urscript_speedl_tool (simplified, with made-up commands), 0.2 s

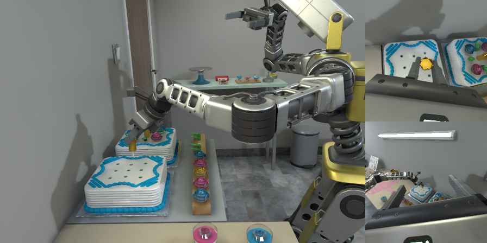R 206 -16 1121, -84 9 -53, -54 -27 80, 110. L -173 319 839, -62 74 25, 39 1 92, 28. Base. Camera 1344, -2 31 95, 100 5 0

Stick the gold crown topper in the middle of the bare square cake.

right: speedl(in_tool([0.000, 0.000, 0.000, 0.00, 0.00, 0.00]), a=5)
right: rq_move(0)
left: speedl(in_tool([-0.005, -0.109, 0.053, 0.09, -0.01, -0.14]), a=5)
left: rq_move(195)
set_base([0.000, 0.000, 0.00])
